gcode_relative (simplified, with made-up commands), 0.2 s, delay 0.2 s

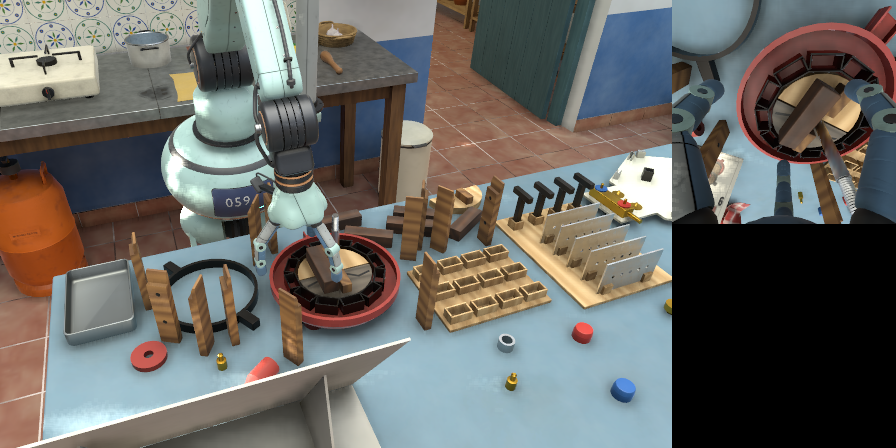R 450 23 100, 1 6 -100, 0 100 6, 130, tips 0 -73 147, 64 37 146, -64 36 147. Base. Camera 1129 -180 687, -75 29 -59, 36 93 1

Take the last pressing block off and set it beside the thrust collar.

G91 G1 X-0.8 Y0.6 Z-15.1 A0.0 B0.0 C0.0 S111.6
M100 (thumb) 0.0 13.0 0.0
M100 (index) -10.5 -6.6 0.1
M100 (middle) 9.4 -4.9 -0.4
